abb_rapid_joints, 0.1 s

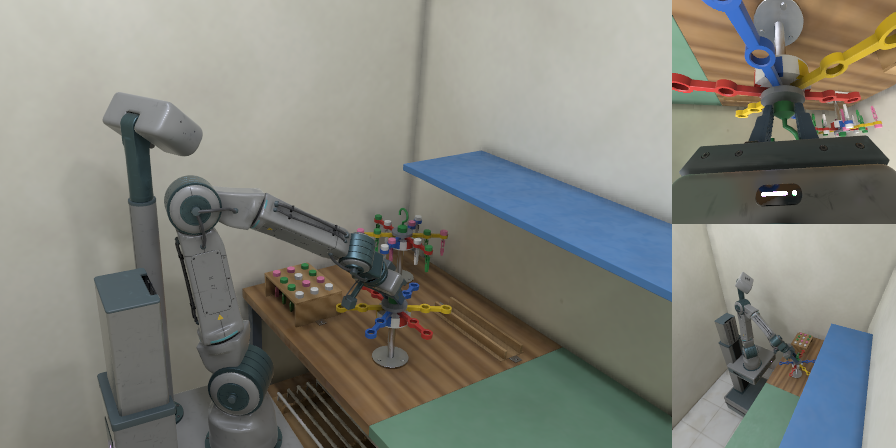R joints 36 -18 29 135 54 34 -68, 455 53 178, 61 26 -75, -39 92 0, 29. Torso joints 376. Base. Camera -287 -1035 934, 43 81 -40, 89 -46 3
MoveAbsJ [36.4,-18.4,28.6,134.9,54.2,34.4,-67.9], vmax, fine, tool0;
g_MoveTo 29.0;
Set_torso [376.4];
Set_base [0.0,0.0,0.0];

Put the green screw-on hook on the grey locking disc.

MoveAbsJ [36.3,-18.5,28.6,135.1,54.5,34.3,-68.1], vmax, fine, tool0;
g_MoveTo 56.0;
